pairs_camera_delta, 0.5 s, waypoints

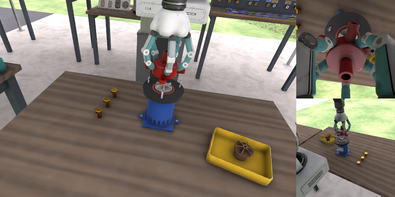R 51 -103 539, -7 80 60, 63 51 -59, 67, tips 0 -41 146, 39 -12 146, 24 34 146, -24 34 146, -39 -12 146. Base. Camera 475, 7 -79 -60

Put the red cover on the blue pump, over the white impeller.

position x=+4 y=+15 z=+22 rotation rx=+0.3 ry=+0.1 rz=-0.2 grip=-15 thumb thumb_x=+0 thumb_y=+22 thumb_z=-9 index index_x=-31 index_y=+8 index_z=-13 middle middle_x=-19 middle_y=-26 middle_z=-13 ring ring_x=+18 ring_y=-25 ring_z=-13 little little_x=+30 little_y=+9 little_z=-13 | base forward=+0 left=+0 turn_left=+0.0
